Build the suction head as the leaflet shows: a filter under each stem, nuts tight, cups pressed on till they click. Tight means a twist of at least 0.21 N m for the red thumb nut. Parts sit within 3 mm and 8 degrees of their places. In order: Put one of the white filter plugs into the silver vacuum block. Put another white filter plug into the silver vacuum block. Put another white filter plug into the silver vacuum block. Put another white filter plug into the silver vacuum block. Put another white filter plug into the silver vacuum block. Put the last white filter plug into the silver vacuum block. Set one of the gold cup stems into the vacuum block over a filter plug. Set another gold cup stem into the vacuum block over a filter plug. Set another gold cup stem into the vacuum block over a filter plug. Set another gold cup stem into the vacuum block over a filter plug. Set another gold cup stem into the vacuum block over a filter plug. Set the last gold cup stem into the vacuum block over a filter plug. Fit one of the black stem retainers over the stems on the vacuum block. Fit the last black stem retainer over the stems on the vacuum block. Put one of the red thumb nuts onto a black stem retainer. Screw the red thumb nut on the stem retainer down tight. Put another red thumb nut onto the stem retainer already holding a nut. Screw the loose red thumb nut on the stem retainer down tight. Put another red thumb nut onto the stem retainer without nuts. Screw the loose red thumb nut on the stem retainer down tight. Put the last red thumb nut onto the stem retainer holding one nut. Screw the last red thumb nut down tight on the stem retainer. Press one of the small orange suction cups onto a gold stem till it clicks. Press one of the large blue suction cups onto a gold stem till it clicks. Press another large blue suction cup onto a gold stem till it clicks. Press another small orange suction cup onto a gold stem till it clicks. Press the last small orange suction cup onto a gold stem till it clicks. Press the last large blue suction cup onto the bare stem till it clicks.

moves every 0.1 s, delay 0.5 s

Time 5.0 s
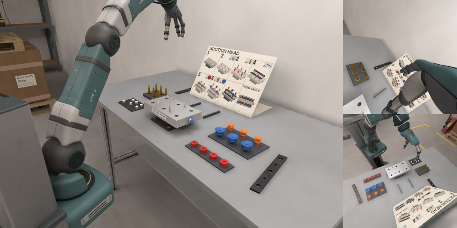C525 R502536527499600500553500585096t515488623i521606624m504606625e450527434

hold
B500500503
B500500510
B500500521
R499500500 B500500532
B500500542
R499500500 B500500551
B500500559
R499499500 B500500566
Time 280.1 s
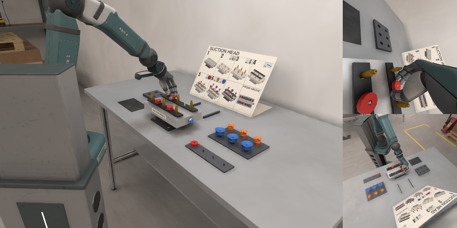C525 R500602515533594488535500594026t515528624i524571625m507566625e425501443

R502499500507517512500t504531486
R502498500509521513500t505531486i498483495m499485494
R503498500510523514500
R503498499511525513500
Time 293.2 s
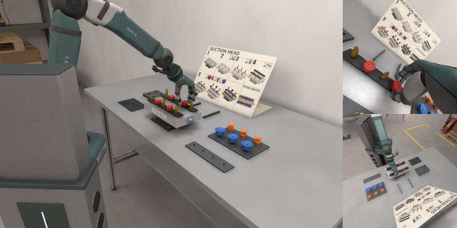C525 R515601498500600500585500553031t515524624i524569625m506570625e429502440

R515501508t501513499
R519500502501502499500t498515498
R517500494501503499500t494514498
R511500487500503500500t492507499
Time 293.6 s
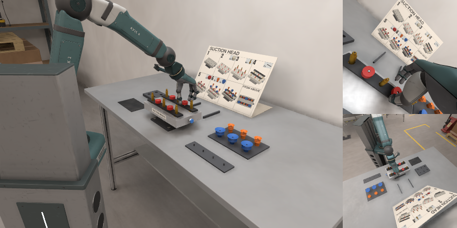C525 R516601503499600499584501555040t515515625i524569625m506570625e431503443

R502500484500503500500t497498500
R496500484t500494501
R491500487
R486501492t501491501
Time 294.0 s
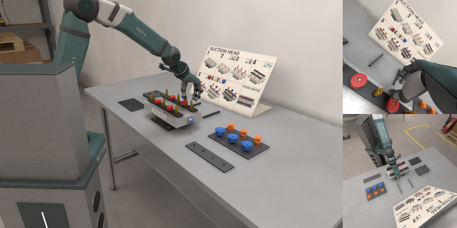C525 R523601503500600500585500553026t517529624i524569625m506570625e435504445

R484501500500498500500t502490502
R485501507500497500500t503489502
R489501514500496500500t507491502
R494501517500497500500t510497501
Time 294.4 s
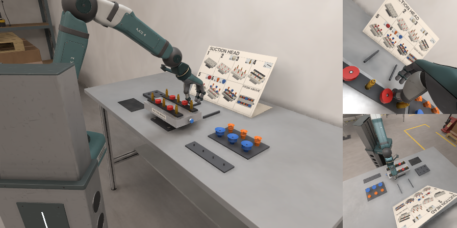C525 R522601497500600500587500550023t514531623i524569625m506570625e433503442

R502500516500498501500t510503500
R509500513t507507500
R515500508t504509499
R518500502500502499500t500511499
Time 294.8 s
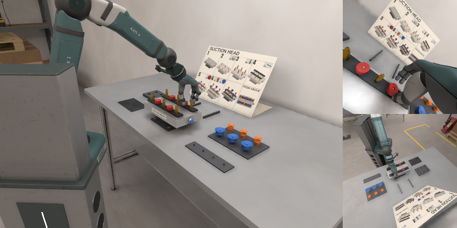C525 R517601499500600500585500553038t510517625i524569625m506570625e430502441

R516500494500503499500t497511499
R512500488500503500500t495508499
R503501484500503500500t493503499
R495501483500503500500t491499500
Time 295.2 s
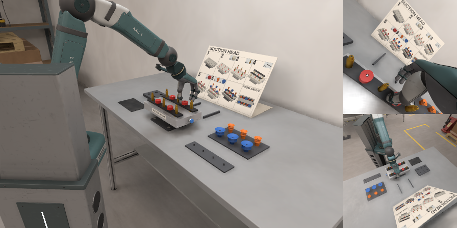C525 R519601504500600499584501555039t522516625i524569625m506570625e434503444

R489501486500501500500t491496501
R486501492t493492501
R484501501500498500500t496490502
R485501508500497500500t499490502
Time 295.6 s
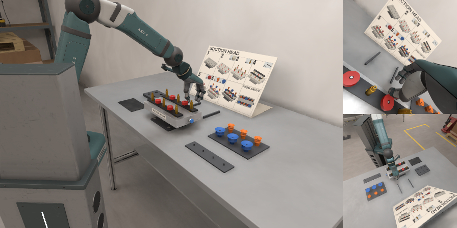C525 R524601500500600500586500551024t522531623i524569625m506570625e435504444

R489501513500496500500t504491502
R494501517500496500500t509494502
R502501517t512500501
R509501514500499500500t512506500
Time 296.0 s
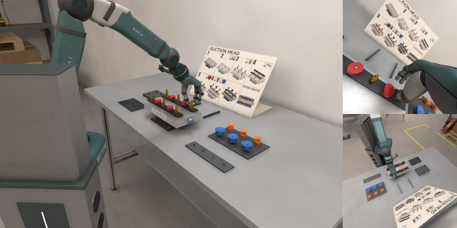C525 R519601497500600500586500550025t509529623i524569625m506570625e431502441

R515500509500500500500t509512499
R518500503500502500500t504516499
R517500495501503500500t498516498
R512500488500503499500t496511499
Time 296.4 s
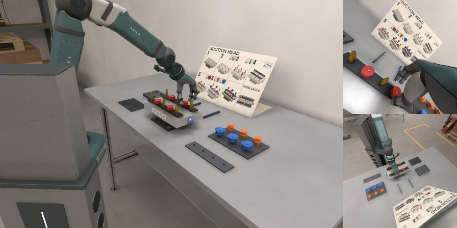C525 R516602502500600500584500555043t511511625i524569625m506570625e431503443

R503500483500503500500t494505499
R495501483500503500500t493501500
R490501487t492496501
R486501493500499500500t494493502
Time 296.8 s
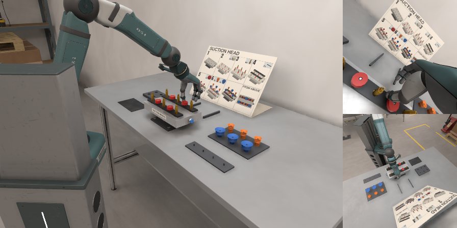C525 R523602504500600500585500553030t524524624i524569625m506570625e436504445

R485501501500498500500t497490502
R485501507500497500500t501489502
R489501513500496500500t505489502
R493501517500496500500t510493502
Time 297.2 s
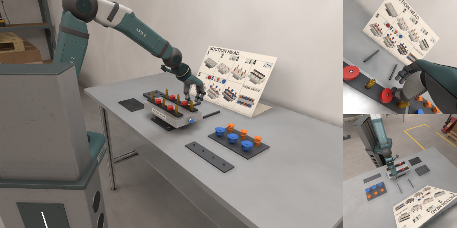C525 R522602497500600500587500549021t515534622i524569625m506570625e433503442

R501500517t513499501
R509500514500499500500t513506500
R516500509500500500500t508511499
R519500503500502500500t503513499
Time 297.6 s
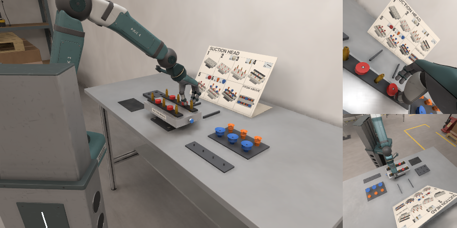C525 R517602499500600500585500553034t504520624i524569625m506570625e431502442

R517500495500503500500t498513499
R512500488500503500500t494510499
R503501483500503499500
R495501483500503499500t493501500
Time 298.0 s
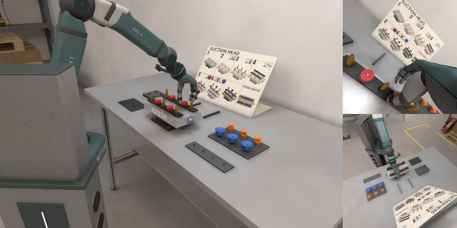C525 R519602504500600499584500555041t522514625i524569625m506570625e434504444

R489500487500501500500t493497500
R487501492t494493501
R490501497t496490502
Rt500488502
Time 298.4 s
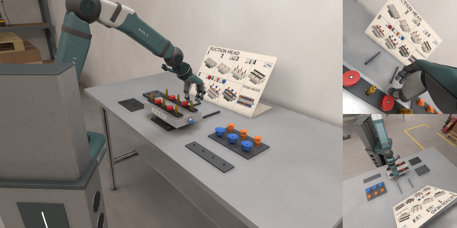C525 R524602500500600500586500551024t521530623i524569625m506570625e436504444

Rt502486503
Rt504488502
R499500501t504492501
R495500504500499500500t504496500
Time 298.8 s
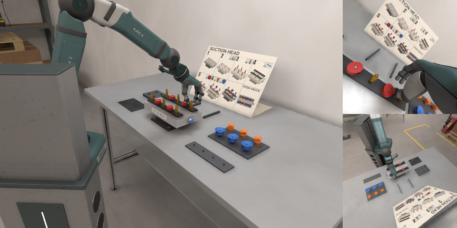C525 R520602496500600500587500550021t511533622i524569625m506570625e432503442

R490500509500497500500t504499500
R490500513500496500500t506501501
R494499515500497500500t505504500
R498500511t506507500
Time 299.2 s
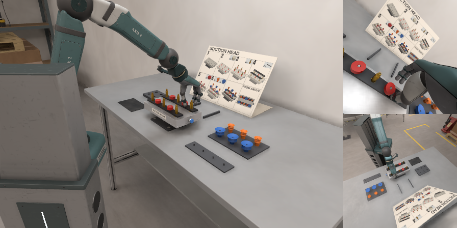C525 R520602497500600500586500550035t512520625i524569625m506570625e432503441

R500500505t503509499
Rt502510499
Rt501511499
R502500502t501511499
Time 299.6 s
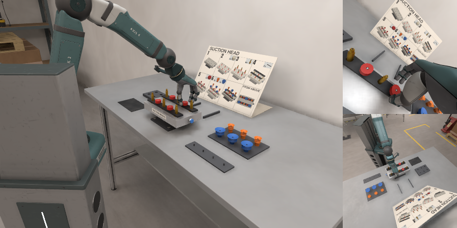C525 R516602501500600499584500554039t515515625i524569625m506570625e431502442

R505500506500499499500t500512499
R510499510t500513498
R517499508500501500500t500515498
R519500503500502500500t497513498
R513500500t494510498
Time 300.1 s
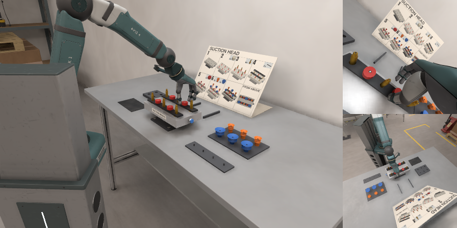C525 R516602502500600500584501554037t517518625i524569625m506570625e431503443

Rt496501499
Rt498494501
Rt499492501
R501500498
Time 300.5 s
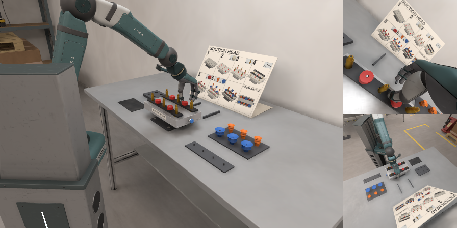C525 R520602505500600500584500554027t521527624i524569625m506570625e435504445

R504500493500502500500
R506500488500503500500t500496501
R502501484500503500500
R496501483500503500500t498494501
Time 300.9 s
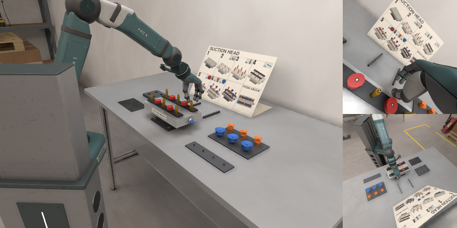C525 R522602504500600500584500554026t515529624i524569625m506570625e436504445

R495501488
Rt499490501
R499500499t500492501
Rt501494501
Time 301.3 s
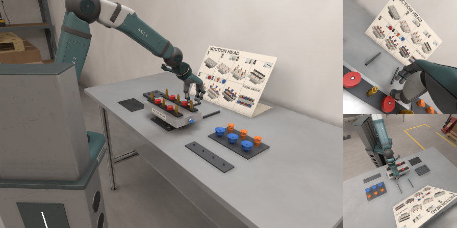C525 R524602501500600500586500551028t516527624i524569625m506570625e436504444

R498500499t501494501
R493500498t502494501
R488500497500499500500
R484500501500498500500t503492501
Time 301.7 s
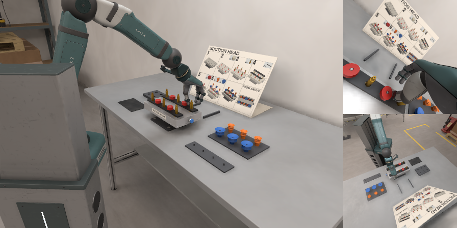C525 R523602497500600500587500549030t514525624i524569625m506570625e434503443

R484501506500497500500
R488501506t508487502
Rt513485503
Rt515483503
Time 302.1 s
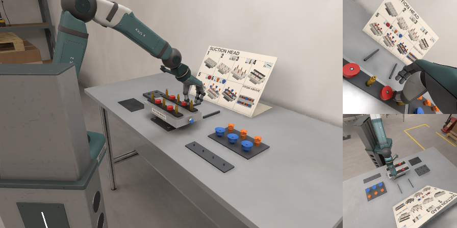C525 R522602497500600500587500550028t513527624i524569625m506570625e433503442

R494500500t517482503
R493501500499500500500t522479503i500502500m500502500
R489501497497495499500t525480503
R486501495494490496500t525483502
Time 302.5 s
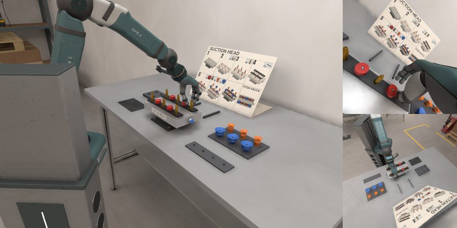C525 R518602499501600500585499553024t503531622i524569625m506570625e431502442

R492500495490481491500t508500500
R497501498486474487500t494509500
R498500501486474485500t491512500
R497500501489478486500t492509499
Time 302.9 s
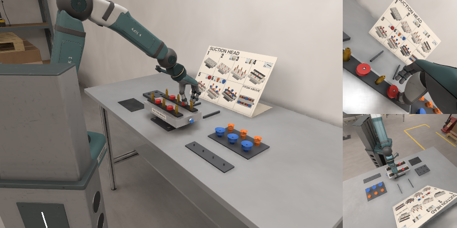C525 R517602499501600499584500554039t508517624i524570625m506571625e430502441

R498500500494487491500
R499501500497495497500
R500500501
R500500501
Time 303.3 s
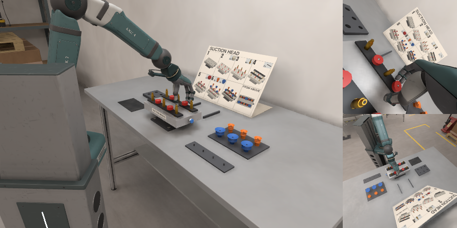C525 R514602498518597486564500577041t521515625i524571625m506572625e427501440

Rt499503500i500496500m500495500
hold
R500500500501501500500t500503500m500495500
Rt500503500i500496500m500495500
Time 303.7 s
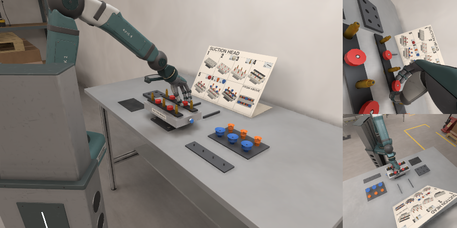C525 R514602497531593482551500586035t516522624i524571625m506572625e426501440

R500500500500501501500t500504500m500495500
R500500500500502502500i500501500m500495500
R500500500501503503500t500504500m500500499
R501500499504507505500t501505499i499497499m500497498
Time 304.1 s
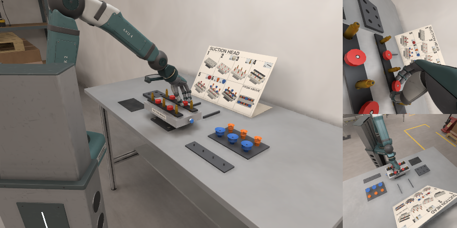C525 R514602497530593482551500586029t515524624i524568625m506567625e426501440

R502500499506512508500t502517495i499490498m499490496
R502499499509517510500t504529489i498484496m499484494
R502499499511521511500t504531487i498483495m499484493
R502499498512523511500t506532486i498483494m499483492
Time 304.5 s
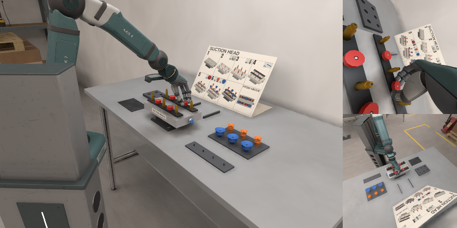C525 R514602498528594482553500585023t515527624i524567625m506563626e427501440

R502499497513525511500
R502499496514525510500t510532486i498486495
R502499496515525508500t512532486m500482492
R501500496517525507500
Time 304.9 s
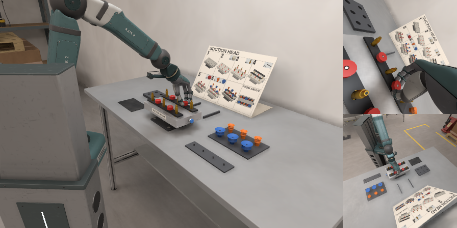C525 R514602497514598488569500573019t513530624i524565625m506562625e428501440

R501500496518525506500t515530487i496486494
R501500496518523504500
R500501496516520503500t519530487i496485494
R500501497511512502500
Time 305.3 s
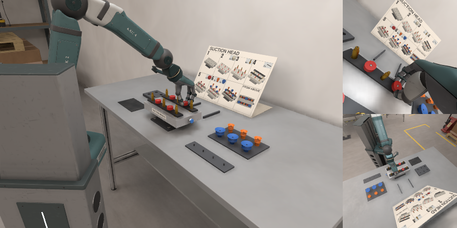C525 R514602497497600505589500545015t508532623i525562625m504562625e428501440

Rt521529488i496484494
R500501500501501500500t522529487i496483493
hold
Rt514523492i498487495m500488495
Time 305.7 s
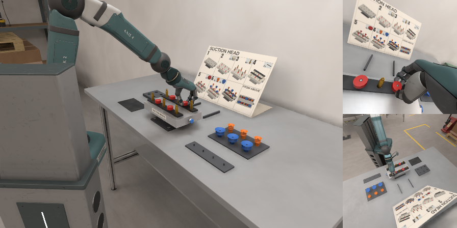C525 R514602497497595531599499513014t504533622i525562625m505562624e426501438

R500501501498498500500t506508499i500495499m500496499
R500501502495495500500t499499500i501501500m500501500
R500500503491490499500t500497500i500503500m500504500
R500500504487484498500t500496500i500505500m500505500
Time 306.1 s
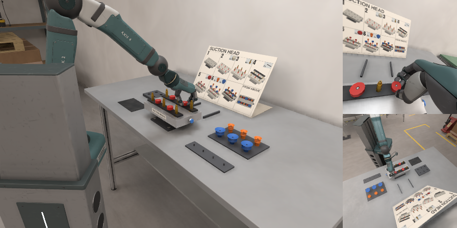C525 R514602496498593537600500506013t505533622i523563625m506560624e426501438

R499500505481475495500t506492501i500507500m500508501
R499500505477467492500t510492502i500505500m500507501
R498500505476462487500t509495502i500501500m500504501
R497500505477460484500t505499501
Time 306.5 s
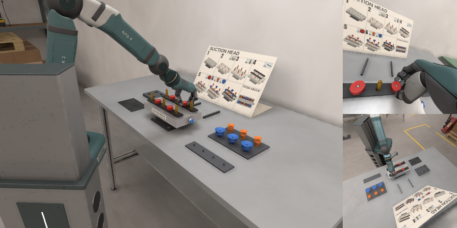C525 R514602497496595530599500513018t504531622i524565625m506562624e426501438

R495500504480463481500
R495500502484468481500
R496500501490480488500
hold
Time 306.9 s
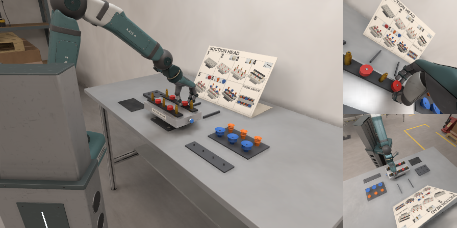C525 R514602497502600499584499555033t513523624i524571625m506570625e428502440

hold
hold
Rt501505500i500496500m500495500
hold
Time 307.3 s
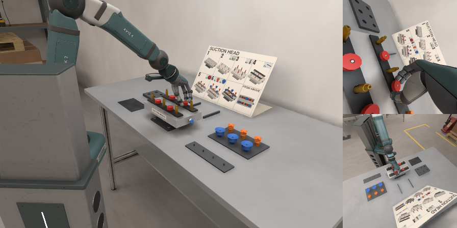C525 R514602497530594482552500586032t514523624i524570625m506570625e426501440

Ri500496500m500495500
R500500500501501501500t500503500i500501500m500495500
R500500500501502501500t500499500m500495500
R501500500501503502500t500505499i499496499m500497499
R501500499503507505500t502518495i498489498m500492496
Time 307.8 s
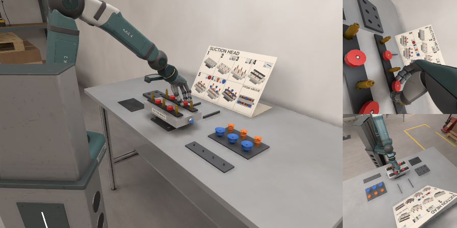C525 R514602497530594482551500586027t515526624i524568625m506568626e426501440

R502500499506512508500t503530489i498484496m500486493
R502500499509518511500t504532486i498483494m499485492
R502499499511521512500t505533486i498482494m499484493
R503499498512523511500
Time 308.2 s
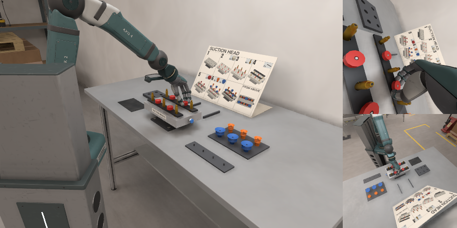C525 R514602498529594482553500585024t515527624i524568625m506564626e426501440

R503499498513524511500t508532486
R502500497515525510500t510533486
R502500496516525508500
R501500495516525507500t515533486i497487495m498483493
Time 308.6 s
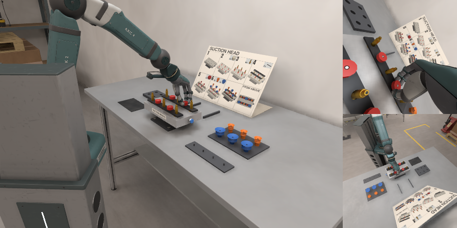C525 R514602497513598488569500573018t512531624i524565625m506562624e428501440

R501501495517525506500
R500501495518523504500t518532486m499482492
R500501495516520503500
R500502497510512502500t520531486i497485494
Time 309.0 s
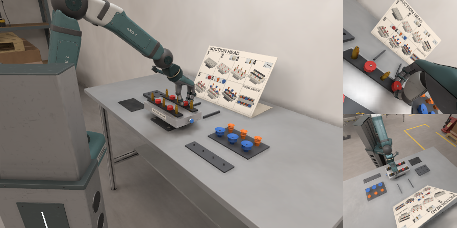C525 R514602498497600506590500544016t507531623i524561625m507563625e428501440

R500501499504505501500
Rt522530487i497483493m498482492
R500501500
Rt514523491i497486495m498486494
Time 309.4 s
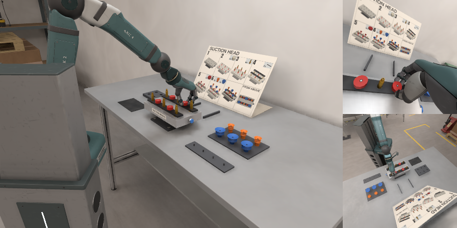C525 R514602497497595531599499513015t505533622i524563625m506563625e426501438

Rt506508498i498495498m500496498
Rt499499500i499501500m501502500
Rt500497500i500503500m501504500
Rt500495500i500505500m501506500
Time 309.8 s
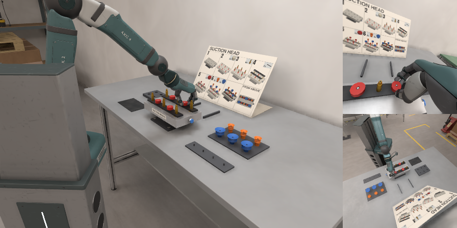C525 R514602496498593537600500505014t506533622i525564625m507562625e425501438

Rt506490502i500507500m500508501
Rt509490502i500504500m499509501
Rt508495502m499508502
Rm499506502
Rt502501500m499505501
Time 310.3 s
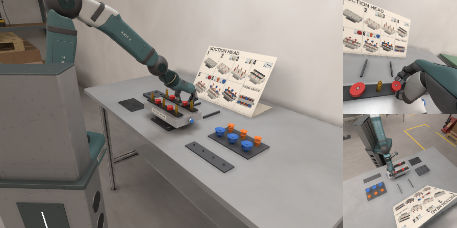C525 R514602496498593537600500505020t505531622i524567626m507565624e426501438

hold
Ri500499500m499504501
hold
Rt501501500i500499500m500499501
